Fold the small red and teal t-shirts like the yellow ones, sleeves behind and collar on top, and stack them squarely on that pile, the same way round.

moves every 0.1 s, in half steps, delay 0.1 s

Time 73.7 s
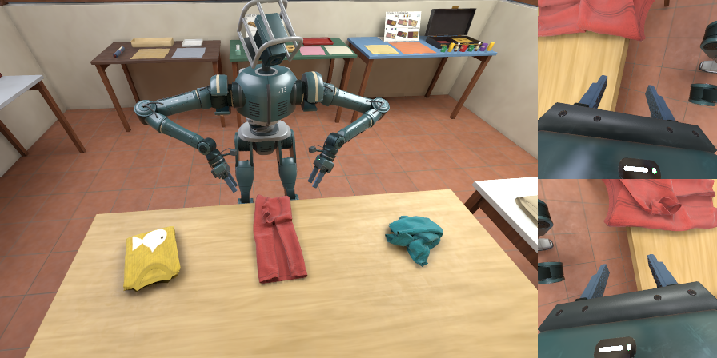C545 R463702439553576462510450414068e369635488 L548702446457575450490550586068e629646521

R498532513483498493503 L497530512483502501503
R499520509486498496500 L498520506486502500500
R499510504489498498500 L499510502488502500500
R501506503489498498500 L499506502490500501500
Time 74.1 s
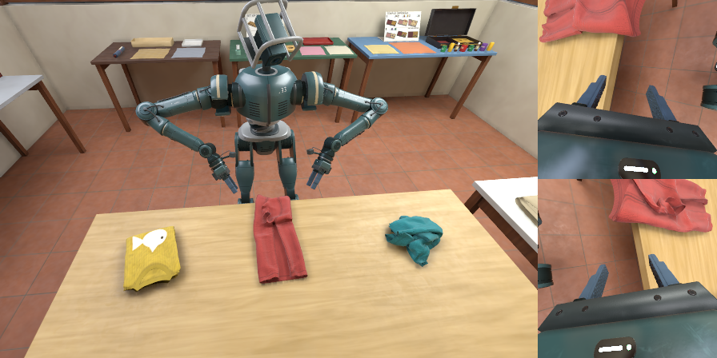C545 R463706441556570455510441420071e368639491 L548706448456569443491560580071e629647524

R505506503489498498500 L498506503491500499500
R507506504491498499500e496528517 L498506503491500499500
R502506504491500499500e495540530 L497506501491502499500
R493508503493502500500e494532532 L499504502493502500500
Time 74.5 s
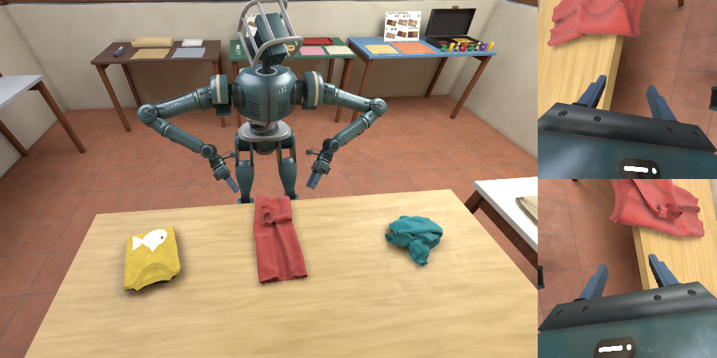C545 R464708442557565451510435425071e368644494 L547708449456565438492565575071e629649526

Re496524524 L499502502
R498502499
Re500518514
Re501522517
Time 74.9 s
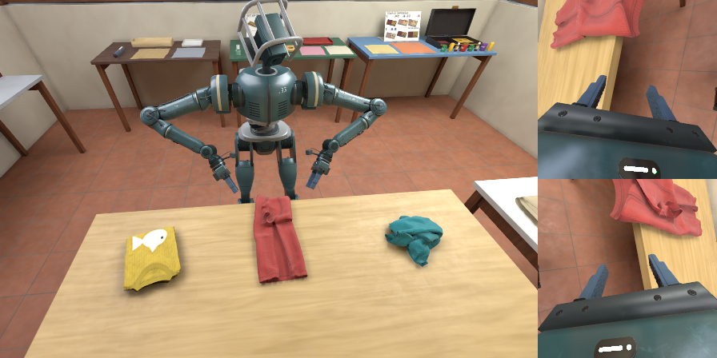C545 R463708442557565449509434426071e367648498 L547708449456564438492566574071e629649526

Re502520516
Re500516514
Re501520517
Re501524520
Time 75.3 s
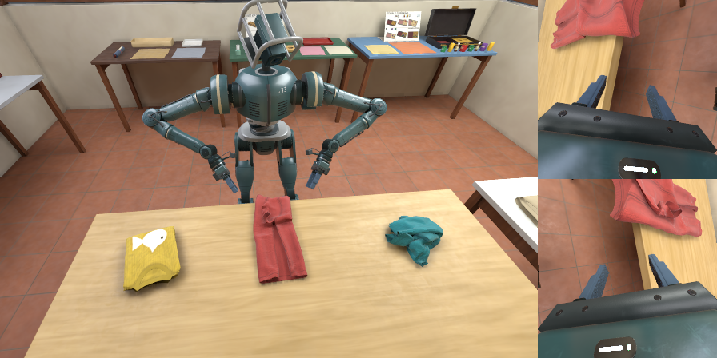C545 R463708442557565450509434426071e367653502 L547708449456564438492566574071e629649526

Re503526521
Re505526522
R500500500e505528525
Re507532526
